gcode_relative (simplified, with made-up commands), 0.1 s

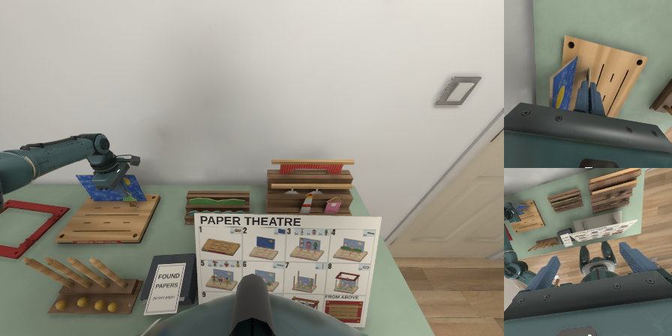R 416 -5 662, 0 0 -100, 0 -100 0, 110. L 569 454 110, 0 0 -100, -100 -1 0, 2. Base. Head 0 41. Camera 113 0 630, 75 0 -66, 0 -100 0

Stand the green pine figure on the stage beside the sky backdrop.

T2 G91 G1 X0.0 Y-0.2 Z-1.1 A0.0 B0.0 C0.0 S0.3
